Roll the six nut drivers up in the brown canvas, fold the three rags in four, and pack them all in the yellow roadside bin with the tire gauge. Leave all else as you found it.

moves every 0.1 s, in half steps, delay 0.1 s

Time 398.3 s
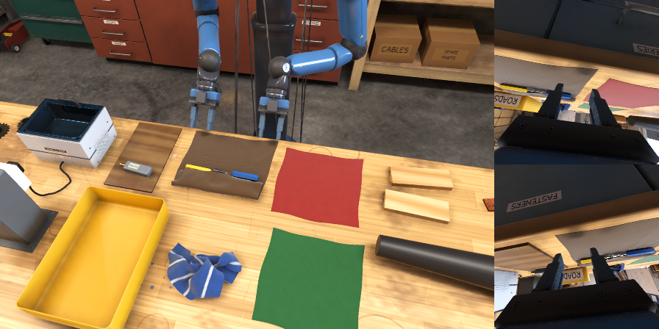C551 R452722468480567429597501474050e451674588 L511722455482567428597500476049e593686532

R502518504480498504500 L499518507481502506500
R500516500 L499516503
R500514500 L500514500
R503512501 L500512500
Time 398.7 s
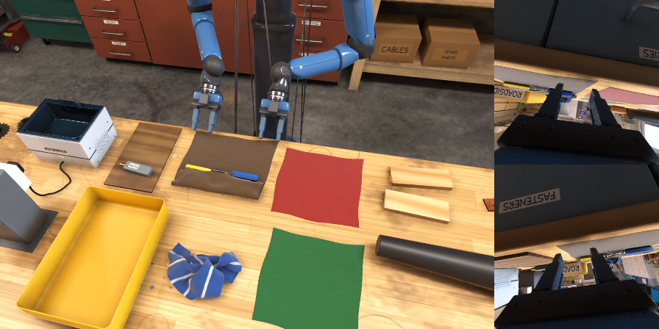C551 R452726468480560423597500475050e447672590 L511726456480560423597500475049e597685531

R501514502 L501514502
R500512500 L500512500
R500508500 L500508500
R500504500500500500494 L500504500500500500495
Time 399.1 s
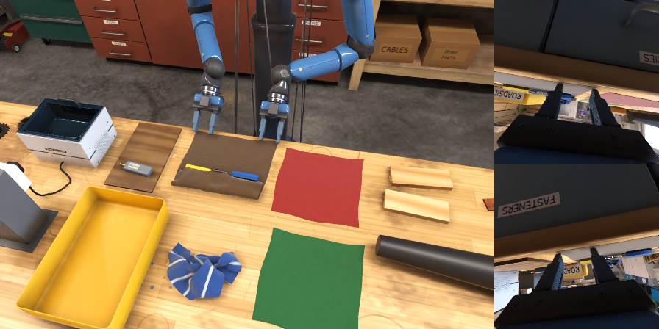C551 R452728469480560422597500475050e447672589 L511728456479560423597500475049e597685531

R500504500
R502504499502500499490 L498504501502500499490
R502504499 L496504502
R502504499503500501490 L496504500502500499496
